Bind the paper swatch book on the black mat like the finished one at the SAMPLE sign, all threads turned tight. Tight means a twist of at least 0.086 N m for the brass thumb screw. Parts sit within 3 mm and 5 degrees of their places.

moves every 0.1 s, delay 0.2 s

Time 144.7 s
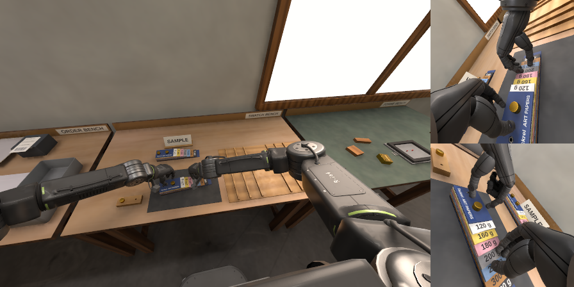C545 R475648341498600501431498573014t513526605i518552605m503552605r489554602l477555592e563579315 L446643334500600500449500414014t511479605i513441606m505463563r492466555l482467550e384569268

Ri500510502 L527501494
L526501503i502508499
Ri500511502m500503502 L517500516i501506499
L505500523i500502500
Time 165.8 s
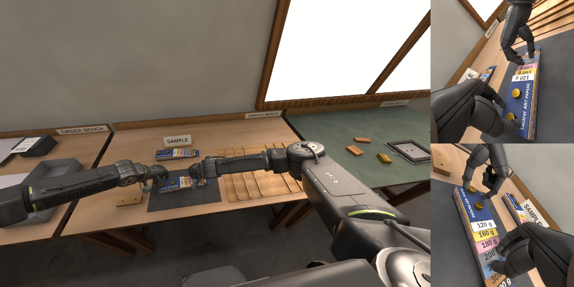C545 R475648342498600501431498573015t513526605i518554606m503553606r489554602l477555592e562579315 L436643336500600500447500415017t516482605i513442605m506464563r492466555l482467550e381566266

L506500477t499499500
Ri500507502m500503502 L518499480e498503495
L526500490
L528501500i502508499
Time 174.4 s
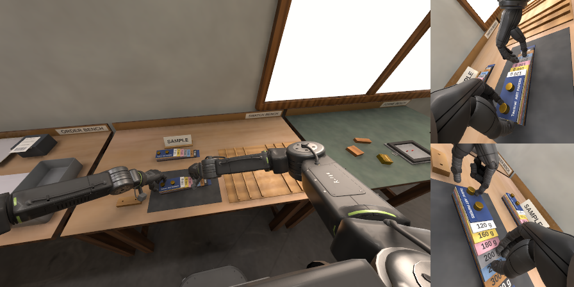C545 R475648341498600501431498573014t513526605i518552605m503552605r489554602l477555592e563579315 L440643329500600500448500415016t512480604i512439606m506464563r492466555l482467550e380567263

R503513499m499502501 L494500525
L483500520i500499500
L476500509t498499500
L473500501
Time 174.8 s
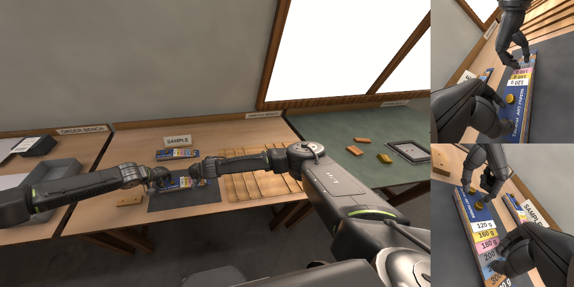C545 R475648341498600501431498573015t513526605i518553606m503553605r489554602l477555592e562580315 L442643335500600499447499415017t517482605i513442605m506464563r492466555l482467550e383567268

Rm500501501 L479501499t492496500
L489501498t495496499
Ri500504501 Lt499499500
hold
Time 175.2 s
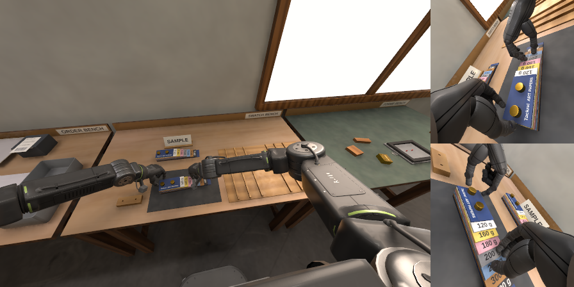C545 R475648342498600501431498573015t513526605i518553606m503553605r489554602l477555592e563580315 L435643336500600500447500415016t514481605i513442605m506464563r492466555l482467550e381565265

hold
Ri500504501m501502501
L500500496
L500500488
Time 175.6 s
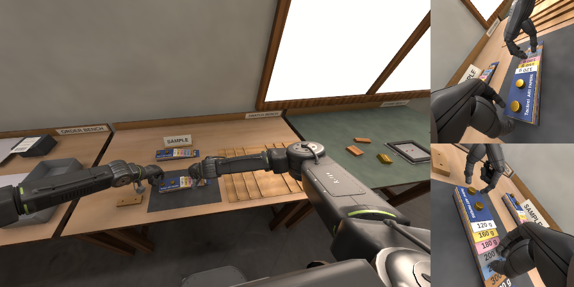C545 R475648342498600501431498573014t513526605i518553605m503552605r489554602l477555592e563580315 L434643336500600500447500415015t512480605i513442605m506464563r492466555l482467550e381565265

Rm500503502 L505500481
L514500480
L523500486
L529501496e507507510
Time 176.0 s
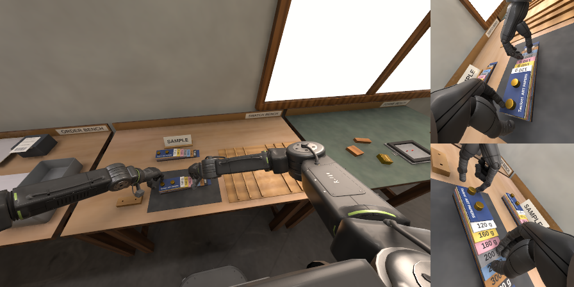C545 R475648341498600501431498573014t513526605i518553605m504552605r489554602l477555592e563579315 L434643332500600500447500415015t512480605i512440605m506464563r492466555l482467550e380565262

L526501507i502507500e511505517
Ri500505502m500504502 L515500519i501504500e512500520
Rm500504502 L501500524i500501500e510496517
L488500523
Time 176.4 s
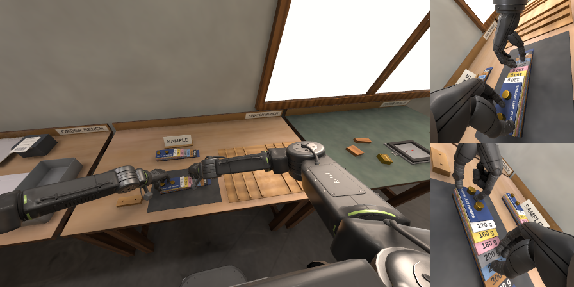C545 R475648342498600501431498573014t513526605i518553605m504552605r489554602l477555592e563579315 L442643331500600500447500415015t512480605i513441606m506464563r492466555l482467550e381567264

L479500515
L473500505
Rm499502502 L475501495t492496499
L483501484t489495499
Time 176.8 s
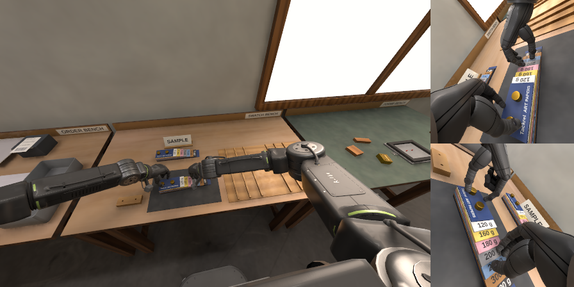C545 R474648342498600501431497573016t513526605i518555606m504555606r489554602l477555592e562580315 L438643337500600499448499415019t523484605i513442605m506464563r492466555l482467550e382565268

L498501478t496498499
Ri500503501 L513500477t498500500
L523500485
Rm500504502 L529500495
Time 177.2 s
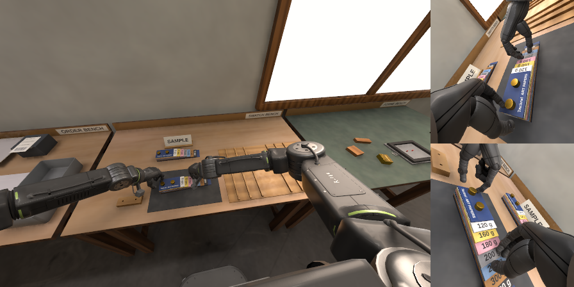C545 R475648342498600501431498573014t513526605i517552605m503552605r489554602l477555592e563579315 L435643331500600500448500415016t512479604i512439606m506464563r492466555l482467550e380565262

Ri500505502 L526500506i502508499
L515499519
Rm500504502 L501500524i500501500e510497517
L488500524e506492512
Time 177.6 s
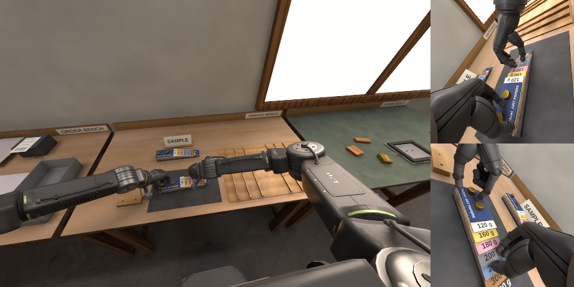C545 R475648342498600501431498573015t513526605i517553606m503553605r489554602l477555592e563579315 L442643332500600500448500415015t512480604i513442605m506464563r492466555l482467550e382568266

Ri500504501 L479500515e499490502
L474500505e494491494
L475501499t490496500
Ri500501500 Lt488495500
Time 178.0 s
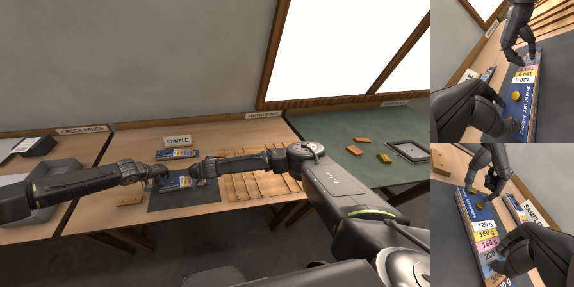C545 R474648342497600501431497573016t513526605i518555606m503554606r489554602l477555592e562580315 L438643337500600499448500415018t523483605i513442605m506464563r492466555l482467550e382565268

Rm500502501 L493501499t496498500
Lt499500500
Lt501501500
hold
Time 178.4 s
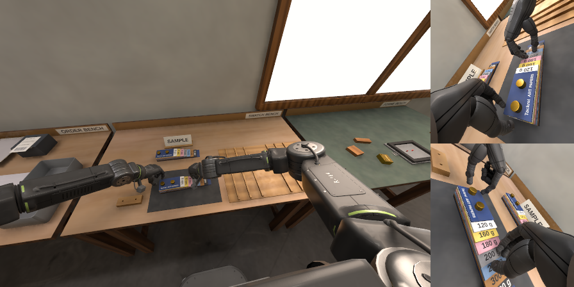C545 R475648342498600501431498573014t513526605i518553605m503552605r489554602l477555592e563579315 L434643336500600500447500415014t511479605i513442605m506464563r492466555l482467550e381564265

Rm499503502 L501498500t501501500i500499500
L503491499
Ri500502502 L505484498500499500500
L511486495500497500500
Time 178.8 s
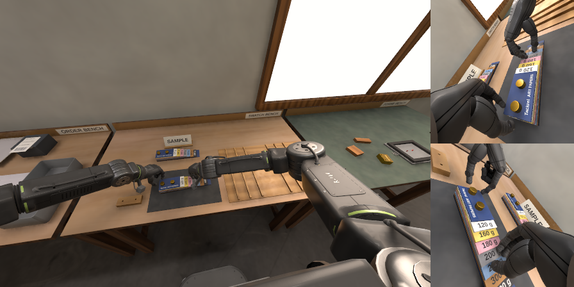C545 R475648341498600501431498573015t513526605i518553605m503553605r489554602l477555592e563579315 L434643336500600500447500415015t512480605i513441605m506464563r492466555l482467550e381564265

Rm500503502 L515493493500495500500
Ri501502501 L514498494500495500500
hold
hold
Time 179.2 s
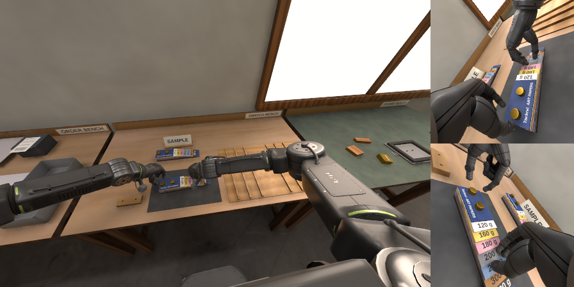C545 R475648342498600501431498573015t513526605i517553606m503553606r489554602l477555592e563579315 L437639335500600500451500413016t512481605i513441605m506464563r492466555l482467550e380563264

hold
Ri500502501
hold
Lt500501500i500498500
Lt500507501i501491501m499499509
Lt500518501i501481501m498490527
Lt500525499i504477500m498465540
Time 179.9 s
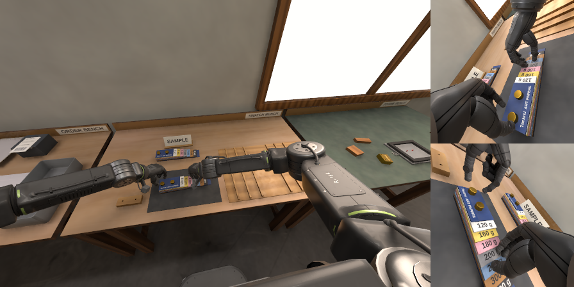C545 R475648342498600501431498573015t513526605i518553606m503553605r489554602l477555592e563579315 L438639334500600500452500412017t512481605i513440605m506464563r492466555l482467550e381564264

Ri500502500 Lt500524498i505482499m500449533
Rm500502501 Li506488497m501462517
Lm502477502
Lm501490499
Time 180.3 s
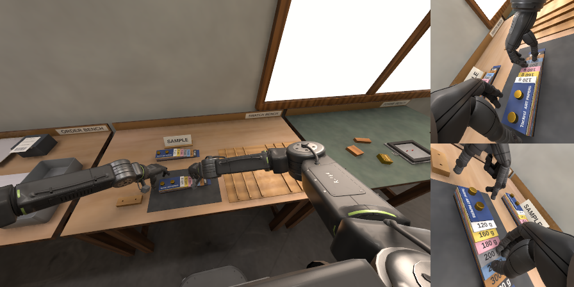C545 R475648342498600501431498573015t513526605i518553605m503553605r489554602l477555592e563579315 L438639334500600500452500412079t512509604i518415606m504420606r492466555l482467550e381564264

hold
Rm500502502
hold
Ri500501502
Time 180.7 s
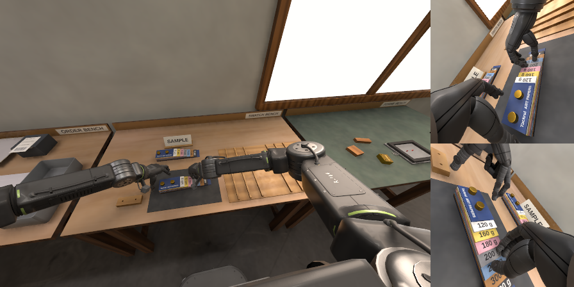C545 R475648342498600501431498573014t513526605i518553605m503553605r489554602l477555592e563579315 L438639334500600500452500412081t512510603i520415606m505411605r492466555l482467550e381564264

Lt500493501i500500499m500503500
Lt500487502i500506500m500509501
Rm500502502 Lt500484501i500509499m500513500
Lt500487500i500508499m500512500
Lt500489500i500508499m500511500
Lt500488500i500511500m500512500
Ri499502500 Lt500492500i500513500m500512500
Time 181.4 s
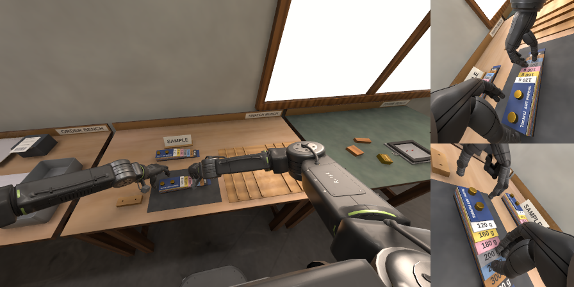C545 R475648342498600501431498573014t513526605i518552606m503553606r489554602l477555592e563579315 L438639334500600500452500412057t512494604i520424605m505424605r492466555l482467550e381564264

Lt500494500i500512500m500512500
Rm500503501 Lt500497500i500505500m500505500
Lt500497500i500505500m500505500
Lt500497500m500503500
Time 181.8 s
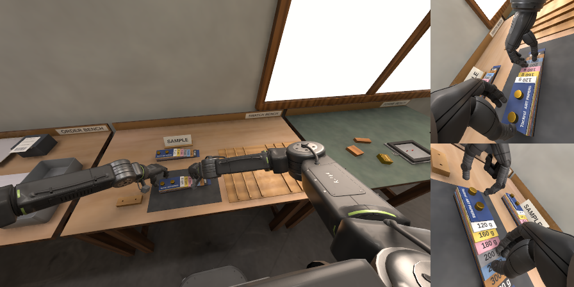C545 R475648342498600501431498573014t513526605i518552605m503552605r489554602l477555592e563579315 L438639334500600500452500412034t512484605i520438605m505438605r492466555l482467550e381564264

Ri500502501 Lt500499500i500501500m500501500
Lt501495499i500502499m500503499
Lt500499500i500501500m500501500
L501501500t500497500m500502500
L501505500t500494499i500503500m500503499r500500499l501500499
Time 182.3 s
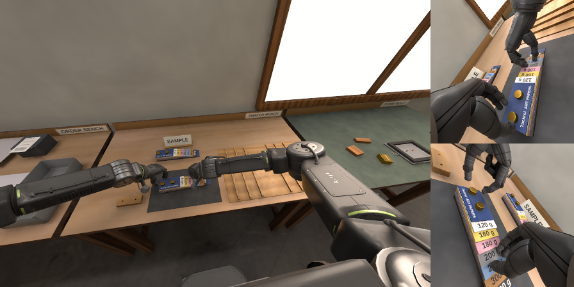C545 R475648341498600501431498573015t513526605i517553605m503553605r489554602l477555592e563579315 L438639334500600500452500412026t513480604i520442605m505442605r492466555l482467550e381564264

L501510500t500499500i501500500m501500500r500500501l501500500
Rm500503502 L500513500t500501500i500499500m500499500
L500513500
L500509500
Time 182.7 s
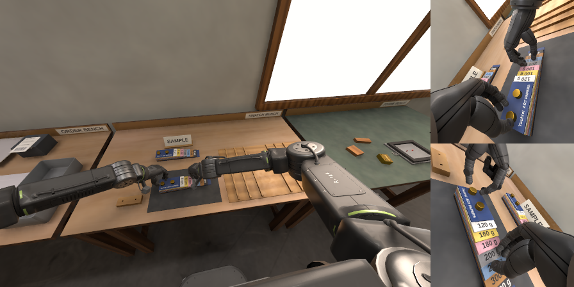C545 R475648342498600501431498573015t513526605i518553605m503553605r489554602l477555592e563579315 L438642334500600500452500412022t513478604i520443605m505443605r492466555l482467550e381566264

hold
hold
Ri500501502
hold
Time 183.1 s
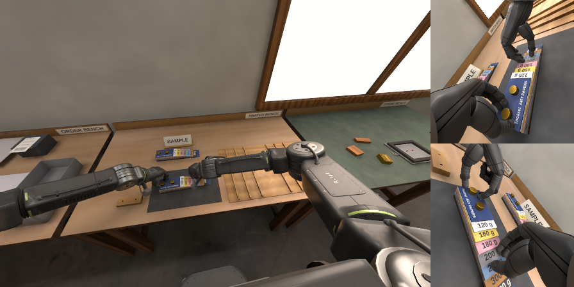C545 R475648342498600501431498573015t513526605i518553605m503553605r489554602l477555592e563579315 L438644334500600500452500412025t512479604i520442605m505442605r492466556l482467550e381567264

hold
Lt500496500i500504500m500504500
hold
Ri500502500m500502501 Lt500496500i500505500m500505500
Lt500496500i500505500m500505500
Lt500496500i500505500m500505500
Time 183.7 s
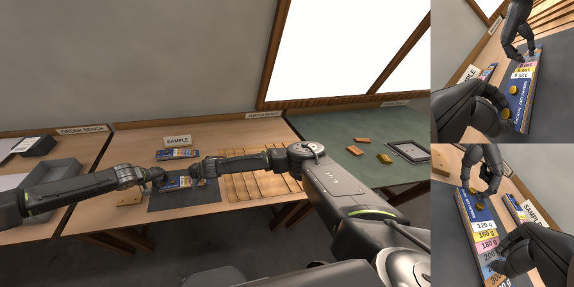C545 R475647342497600501431497573015t513526605i517552606m503553606r489554602l477555592e563579315 L438644334500600500452500412019t512477604i520445605m505445605r492466556l482467550e381567265

Lt500496500i500505500m500505500
Rm500502502 Lt500501500i500505500m501500500
Lt501491497i499504498m500504498r500500499
Lt502481493i499508496m500508495r500500497l500500498
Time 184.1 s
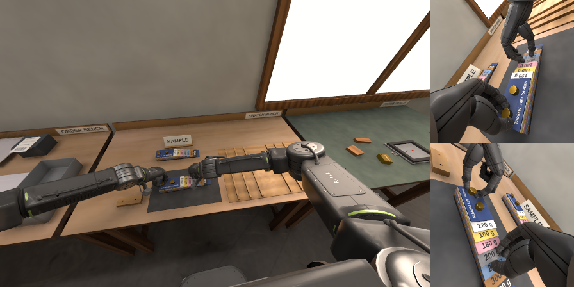C545 R475648342498600501431498573015t513526605i518552605m503553605r489554602l477555592e563579315 L438644334500600500452500412013t513475605i520450606m505449606r492466556l482467550e381567265

Ri501503501 Lt502476491i498509496m499510495
Lt501482493i499508497m499508496
Lt501483494r500500498l501500498
Ri500503500m499501501 Lr500500498
Lr500500498l501500498
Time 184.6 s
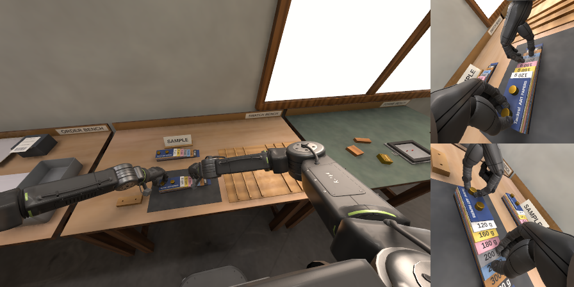C545 R475648342498600501431498573015t513526605i518552605m504553605r489554602l477555592e563579315 L438644334500600500452500412010t513473604i520450605m504450604r492466552l483467547e381567265

hold
Lt502480493i498509497m500509497r500500498l500500498
Ri501502501m500501502 Lt502478491i498510496m500510496r499500498l500500498
Lt502476490i497512496m500511495r499500498
L501500500500501500500r500499498l500499499
Ri500501502m500501503 L501500500500507500500l500499499
Rm499501503 L501500500500514500500i498511495
Ri500502502 L501500500500519500500t501478491m501509495r499499499l500499499
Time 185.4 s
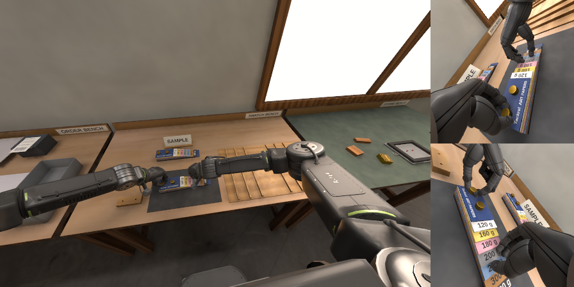C545 R475648342498600501431498573015t513526605i518553604m504553605r489554602l477555592e563579315 L438644334500600500452500413009t513473604i520451605m504451605r492466549l482467544e381567264

L501500500500521500500t500483494i499508497m501507497e505481513
L501500501500522501500
Ri501504501m500503502 L501500500500522501500t499481493i498510496m500508496r500499499
L502500500500522501500t498482493m500507496
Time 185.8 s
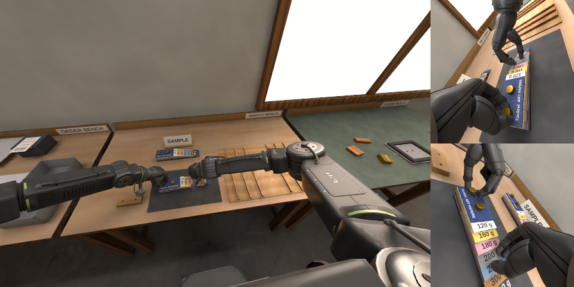C545 R475648341498600501431498573013t513526605i517551605m503552605r489554602l477555592e563579315 L438644333500600500434500425010t514473604i520450605m504451605r491465548l482465543e382563267

Ri501504501 L502500500500522500500t498481493i498511496
L501500500499522500500t498479491i498513495m500508496
L501500500500522500500t497478491m500509496
Rm499503502 L501500500500518500500t497477490i498514495
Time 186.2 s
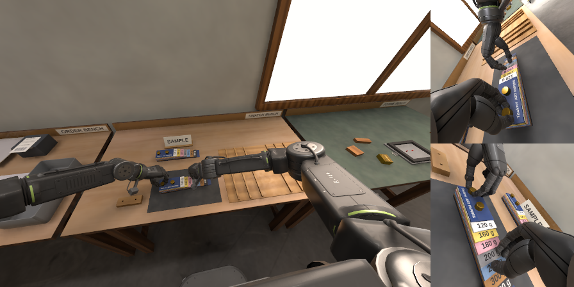C545 R475648341498600501431498573014t513526605i518552605m504552605r489554602l477555592e563579315 L438644334499600500415500447009t516472604i520449605m504452604r492464547l482465543e384564269

Ri500504501 L501500500500514500500t496477490
L501500500500510500500m501509495
L501500500500508500500
L501500500500508500500
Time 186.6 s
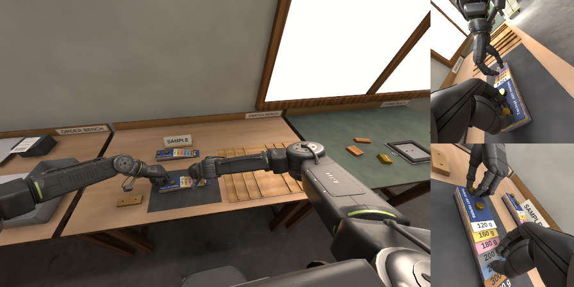C545 R475648341498600501431498573014t513526605i518552605m503552605r489554602l477555592e563580315 L438644334500600500407500463009t516472604i520449605m504452605r492464547l482465543e385567269

Ri501504502 L502500499500507500500
L501500499500507500500t495477489
L501500499500508500500
Ri500505501 L501500499499508500500
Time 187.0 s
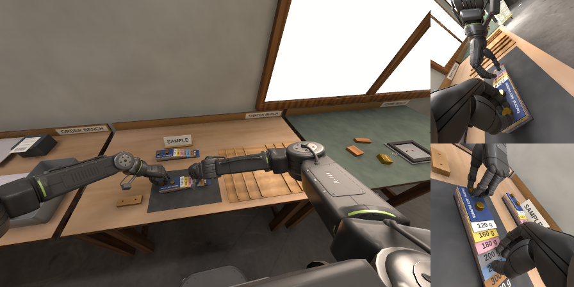C545 R475648341498600501431498573014t513526605i518552605m503552605r489554602l477555592e563580315 L438644334500600501405500470009t516472604i520450605m505451605r492464547l482465543e385568270

Rm500504502 L501500499499508501500t494477490
L501500500499507501500
L501500500500508501500
L501500500500500500500
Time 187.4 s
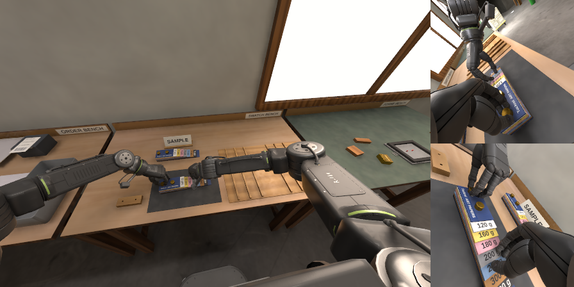C545 R475648341498600501431498573014t513526605i518552605m503552605r489554602l477555592e563580315 L438644334500600500402500480010t515473604i520450605m505451605r492464547l482465543e386569271

hold
hold
hold
hold
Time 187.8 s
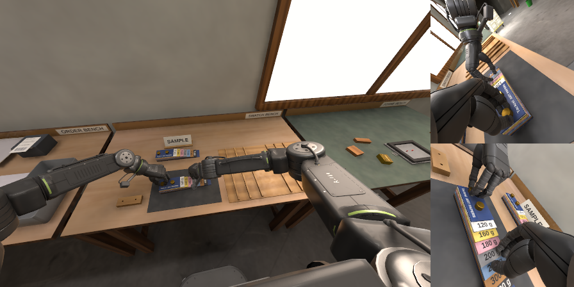C545 R475648341498600501431498573015t513526605i518553605m503553605r489554602l477555592e563580315 L438644334500600500402501480010t514473604i520450605m505451605r492464547l482465543e386570271

L501500500500499500500
Rm501503503 L501500500500493500500
Ri500504502 L501500500500486500500t494476490i498512495m499509496
L501500500500482500500
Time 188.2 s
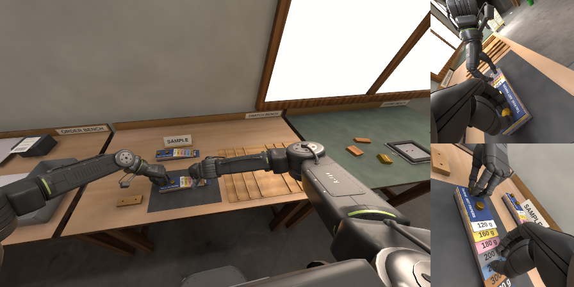C545 R475648341498600501431498573015t513526605i518553605m503553605r489554602l477555592e563580315 L438644334501600500403501477010t514473604i520450605m505451605r492464547l482465543e386570270

L501500501500482500500t497482493i498509496m500507496
Ri499505501 L501500501500488500500t500494498i499503499m500503499
Lt503501500i500499500m501500500
Rm500503502 Lt503501500i500498500m500499500
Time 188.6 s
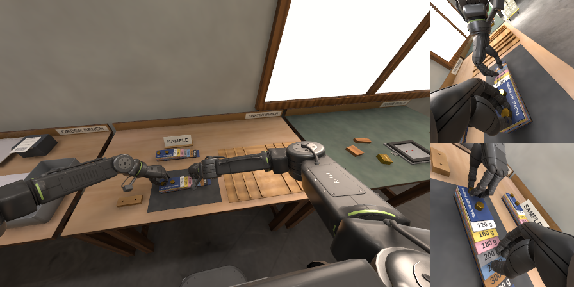C545 R475648342498600501431498573015t513526605i518553606m504553606r489554602l477555592e563580315 L438644334500600501409501458010t511473604i520451605m505450605r492464547l482465543e384568269

Lt502501500i500497500m500498500
Rm500504502 Lt501501500i500497500m500497500
Lt500505500i500494500m500493500r500501501l500500501
Lt500505500r500502503l500502502
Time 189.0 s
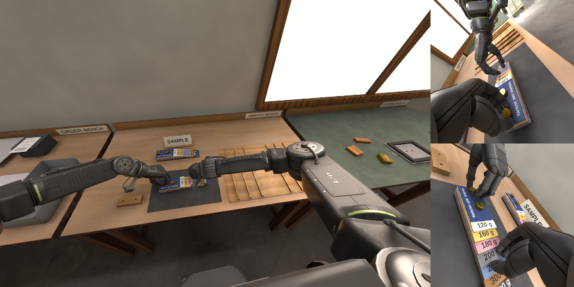C545 R475648342498600501431498573014t513526605i517553605m504552605r489554602l477555592e563579315 L438644334500600501410501457016t513476604i520448605m505448605r492464547l482465543e384568268

Lt500504500i500496500r500501505l500501504
Lt500501500r500501503l500501503
Ri500504501 L500499501499499500500t500499500r500500502
L500492501499494500500r500500502l500500501
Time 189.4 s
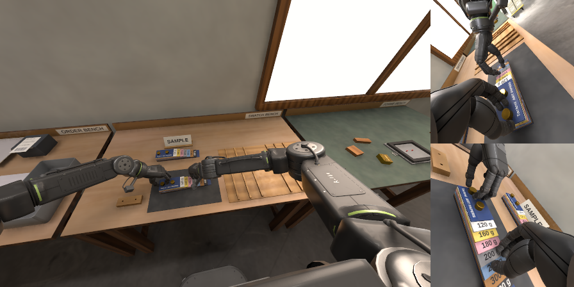C545 R475648342498600501431498573015t513526605i517553605m504553605r489554602l477555592e563580315 L438644334500600501410501457025t513480604i520442605m505442605r492466551l482467546e384568268

L502486501499488501500l500500501e496482500
L506485501500484501500e497478502
Rm499504502 L511489502500481501500r500500502l501500501
L516494503500481500500l501500501
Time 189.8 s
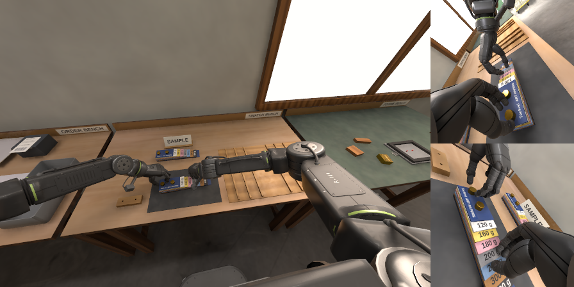C545 R475648342498600501431498573015t513526605i517553605m504552605r489554602l477555592e563579315 L439640334500600500415500448025t513479604i520442605m505442605r492466553l481467547e383563268

L520498504499480500500r500500502l501500501
Ri501504502 L521500504499480499500l500500501
L521501504500480499500l500500501
L517505503500481500500l500500501
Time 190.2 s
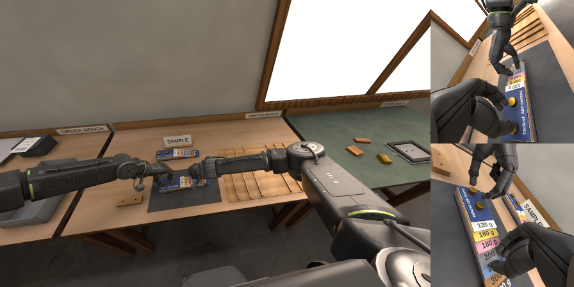C545 R475648341498600501431498573015t513526605i517553605m503553605r489554602l477555592e563580315 L444639335499600499429499430025t513479604i520442605m505442605r492466555l482467549e385559272

Ri501504502m500504502 L513508503501482500500
L507512502500484500500
L503513502501487500500
L501510501500492500500
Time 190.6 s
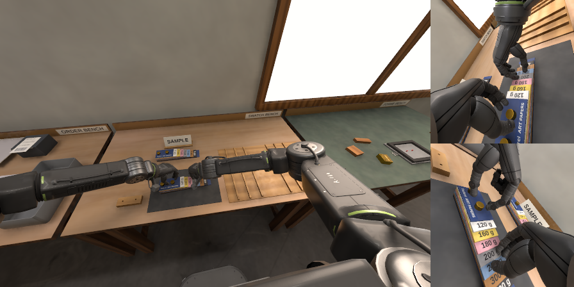C545 R475648342498600501431498573015t513526605i518553606m503553606r489554602l477555592e563580315 L449642336500600499446499416025t513479604i520442605m505442605r492466555l482467550e386564273

hold
Ri500504501
Rm500503502
hold
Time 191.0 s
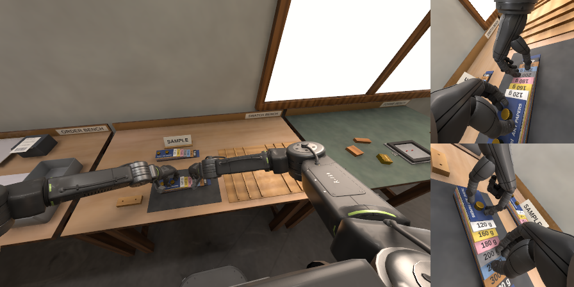C545 R475648342498600501431498573015t513526605i518553606m503553606r489554602l477555592e563580315 L449644336500600499452499412025t513479604i520442605m505442605r492466555l482467550e387567272

hold
Ri500504501 L500500500501499500500t500496500i500504500m500504500
Ri500504500m500503501
Lt500496500i500504500m500504500
Lt499496500i500504500m500504500
Rm500502502 Li500504500m500504500
Ri500503502 Lt500501500i500504500m500504500
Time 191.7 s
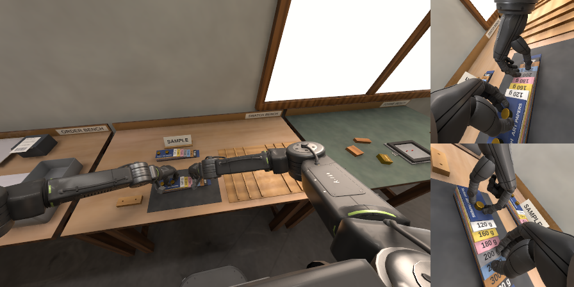C545 R475648342498600501431498573015t513526605i518553605m503553605r489554602l477555592e563580315 L449644336500600500452500412017t513476604i520446605m505446605r492466555l482467550e387568272

Lt500502500i500505500m500501500
Li500505500m500499500
Lt500494499i499502499m500503499
Lt501484496i498505497m500507497r500500498l500500499
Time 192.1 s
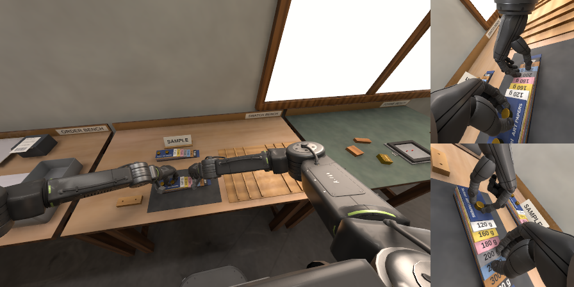C545 R475648341498600501431498573014t513526605i518552605m503553605r489554602l477555592e562580315 L449644336500600500452500412015t513477604i521451606m505448605r492466555l482467550e386568272

L500500500500504500500t501486496l501500498
L500500500500511499500t501486496i499507498m500507497r500500497e501488505
L500500500500518499500t501484494i499508497m499509496l501500498
L500500500500521500500t501483494i499509497r500500498l500500498
Rm500503503 L501500500500522500500r500500498
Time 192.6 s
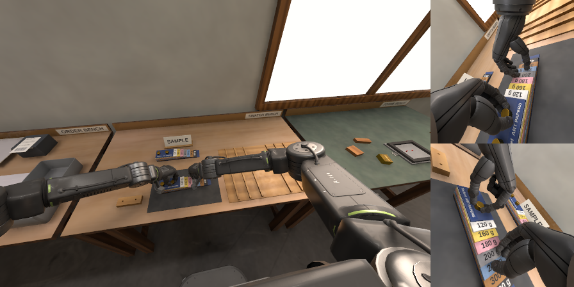C545 R475648342498600501431498573014t513526605i518552605m503553605r489554602l477555592e563580315 L449644336500600500446500416011t513473604i520451605m506449605r492466553l483467548e387565273

Ri500504502 L500500501500521500500i498508497r500500498l500500498e507482511
L500500501500521500500r500500498
L500500501500521500500
L500500501500522500500t500483494i498509497m500509496r500500498l500499498
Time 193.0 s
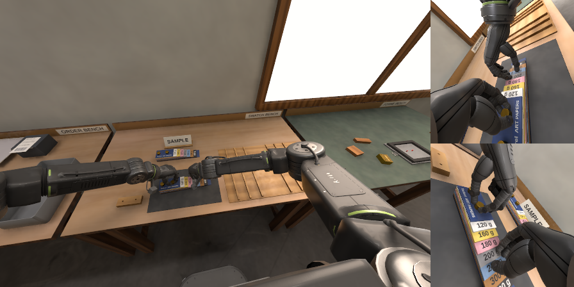C545 R475648342498600501431498573014t513526605i518552605m503553605r489554602l477555592e563580315 L449644336500600500427500432010t514473604i520451605m505450605r492466551l482467546e389558277

Rm500503502 L500500500500523500500t500480492i498511496m500510496
L500500500500523500500t499478491i498512495m500510495r500499498
Ri500505501 L500500500500522500500t498480492i498511496l500499499
L501500500500522500500t497484494i498509496m500507496
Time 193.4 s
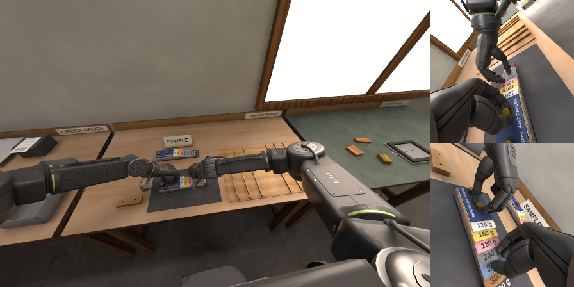C545 R475648342498600501431498573014t513526605i518552606m503553606r489554602l477555592e563580315 L449644336500600500413500450010t515473604i520451605m505451605r492466549l482466544e389562276

L501500500500522499500r499499499
Ri500505501 L501500500500523499500
Rm501503502 L500499501500522500500i498508497e511505510
L500499501500522500500
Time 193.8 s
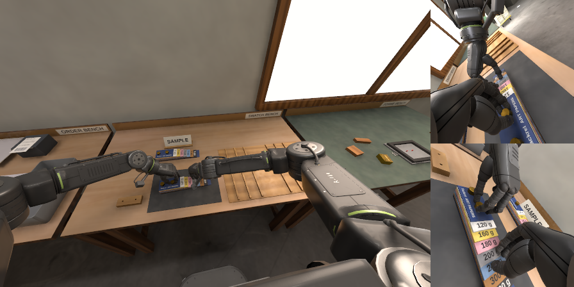C545 R475648342498600501431498573014t513526605i518552606m503553606r489554602l477555592e563580315 L449644336500600500403500477010t514473604i520451605m504450605r492465547l482465543e391569277

Ri499505501m500503502 L501499501500522500500t497484494r500499500
L501500501500522500500t497483494i498510497m500508497
L501500501500522500500t497481492i498511496m500509496
Rm500503502 L501500501500522501500t497478491i498512495m500510495
